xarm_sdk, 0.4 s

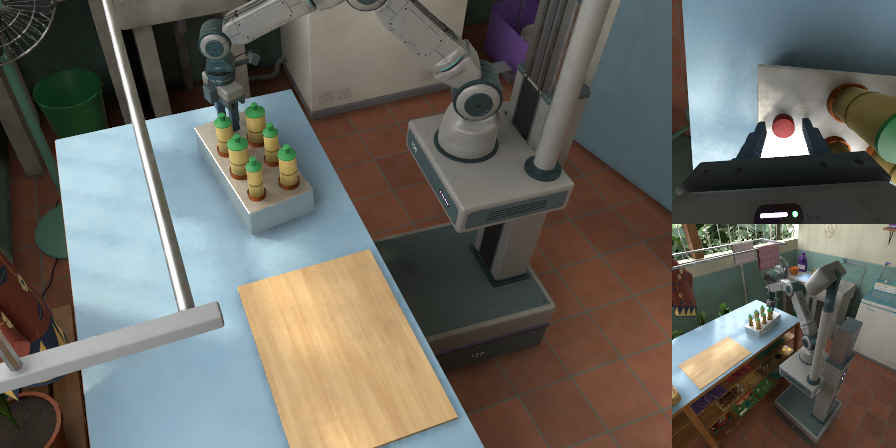R 637 -163 894, 0 1 -100, -37 93 1, 51. Base. Camera 754 1121 1896, -20 -64 -74, -96 29 0
arm.set_servo_cartesian([637.0, -163.5, 894.4, 179.5, 0.0, -158.1])
arm.set_gripper_position(394)
base.move(0.0, 0.0, 0.0)

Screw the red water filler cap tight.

arm.set_servo_cartesian([633.3, -166.5, 933.3, 179.5, 0.0, -158.2])
arm.set_gripper_position(619)
